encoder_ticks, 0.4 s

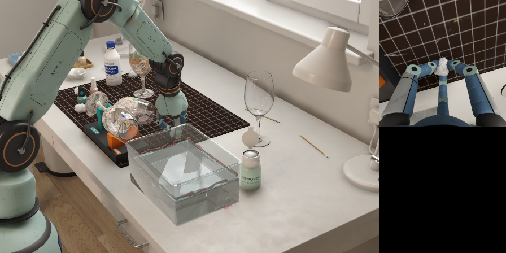R joints -17 29 100 3 31 58, 493 180 24, 13 13 -98, 72 -70 1, 12, tips 0 -15 148, 11 8 148, -12 8 147. Torso joints 159. Base. Camera -274 -1229 878, 45 77 -46, 86 -52 -3
1854,2373,3191,2081,2399,2712,12,0,-15,148,11,8,148,-12,8,147,159,0,0,2048

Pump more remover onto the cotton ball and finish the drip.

1854,2369,3192,2082,2399,2711,50,0,-34,147,29,16,147,-28,16,147,159,0,0,2048
